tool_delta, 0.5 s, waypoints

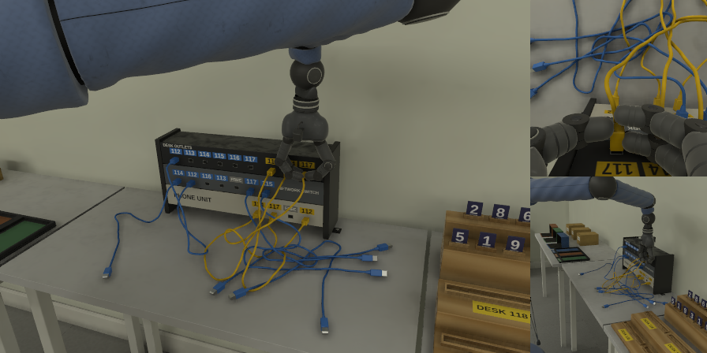R 78 439 1006, -4 100 5, -93 -5 35, 3, tips 0 -16 159, 15 4 159, -15 14 161. Base. Camera 624, -1 39 92, 100 4 0

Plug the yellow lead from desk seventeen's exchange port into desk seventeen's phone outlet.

R499500505495489500497t500521486i500486490m500479488 B500500500
